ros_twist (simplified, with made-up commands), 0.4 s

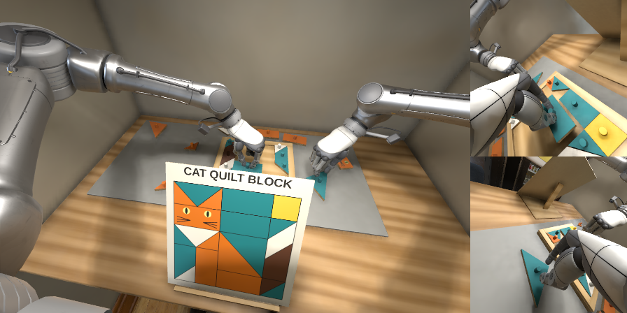R 579 -203 63, 0 1 -100, -50 87 0, 10, tips 15 31 134, 17 70 136, 7 46 80, -11 43 71. L 556 36 84, 0 0 -100, 20 98 0, 1, tips 16 -38 134, 18 -61 136, 7 -49 68, -12 -46 60. Base. Camera 137 12 542, 69 11 -71, 16 -99 0

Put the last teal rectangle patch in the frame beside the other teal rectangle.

right_twist: {linear: {x: 0.000, y: 0.002, z: -0.004}, angular: {x: 0.00, y: 0.00, z: 0.00}}
right_gripper: {position: 0.011}
right_thumb: {thumb_x: 0.000, thumb_y: 0.000, thumb_z: 0.000}
right_index: {index_x: 0.000, index_y: 0.000, index_z: 0.000}
right_middle: {middle_x: 0.000, middle_y: 0.000, middle_z: 0.000}
right_ring: {ring_x: 0.000, ring_y: 0.000, ring_z: 0.000}
left_twist: {linear: {x: -0.001, y: 0.002, z: -0.002}, angular: {x: 0.00, y: 0.00, z: 0.00}}
left_gripper: {position: 0.000}
left_thumb: {thumb_x: 0.000, thumb_y: 0.000, thumb_z: 0.000}
left_index: {index_x: 0.000, index_y: 0.000, index_z: 0.000}
left_middle: {middle_x: 0.000, middle_y: 0.000, middle_z: 0.000}
left_ring: {ring_x: 0.000, ring_y: 0.000, ring_z: 0.000}
cmd_vel: {linear: {x: 0.000, y: 0.000}, angular: {z: 0.000}}
